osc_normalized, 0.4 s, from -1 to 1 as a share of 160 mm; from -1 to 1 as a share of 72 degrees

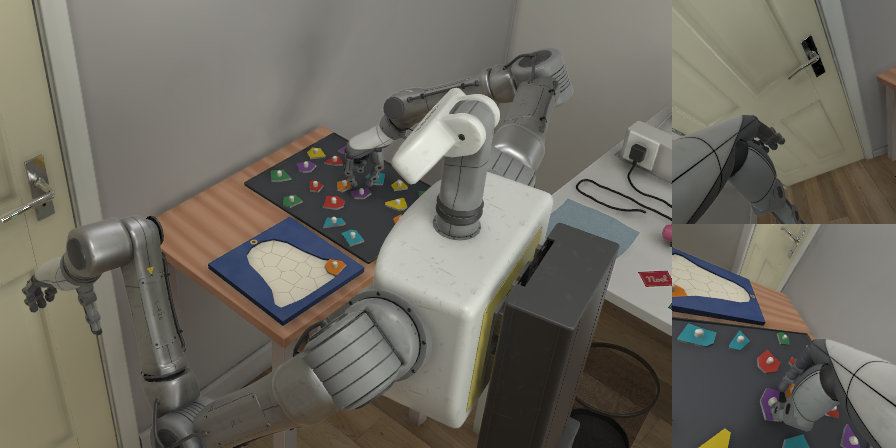R 519 -588 43, 0 0 -100, 85 52 0, 9, tips 16 33 134, 17 68 136, 7 47 80, -11 44 71. L 635 225 224, 0 0 -100, -100 0 0, 104, tips 9 10 133, 25 -112 135, 6 -113 135, -11 -113 131. Base. Camera -297 971 1341, 38 -68 -63, -86 -51 3

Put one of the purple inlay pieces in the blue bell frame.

[-0.001, -0.002, -0.022, 0.000, 0.000, 0.000, 0.83, 0.000, 0.000, 0.000, 0.000, 0.000, 0.000, 0.000, 0.000, 0.000, 0.000, 0.000, 0.000, 0.000, 0.000, 0.000, 0.000, 0.000, 0.000, -1.00, 0.000, 0.000, 0.000, 0.000, 0.000, 0.000, 0.000, 0.000, 0.000, 0.000, 0.000, 0.000, 0.000, 0.000, 0.000]
